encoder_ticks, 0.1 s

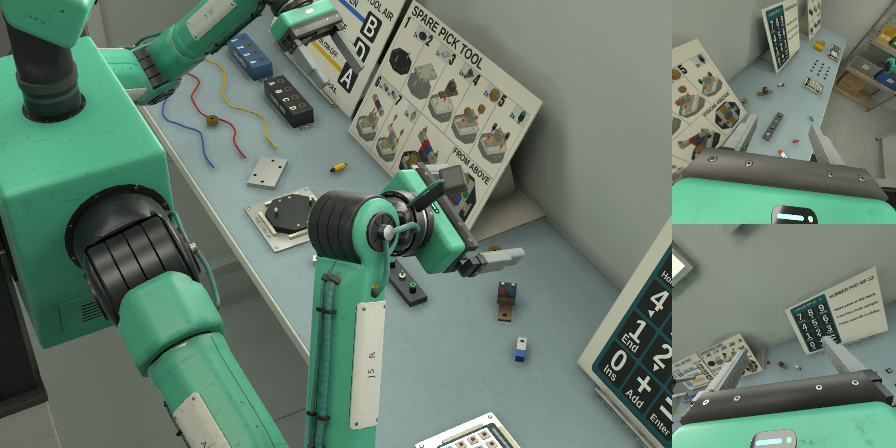R joints 11 65 45 138 80 -87 -135, 435 -425 1359, 90 18 -40, 4 -94 -34, 110. L joints 47 40 -22 120 -88 82 -7, 530 134 1221, 21 -79 -58, -93 -34 13, 76. Torso joints 726. Base. Camera -122 -1189 2125, 33 69 -64, 89 -45 -2
2176,2786,2558,3615,2963,1053,510,110,2578,2503,1800,3414,1042,2985,1971,76,726,0,0,2048

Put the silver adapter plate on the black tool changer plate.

2176,2786,2558,3614,2962,1054,510,110,2515,2571,1815,3491,931,2946,2129,76,726,0,0,2048
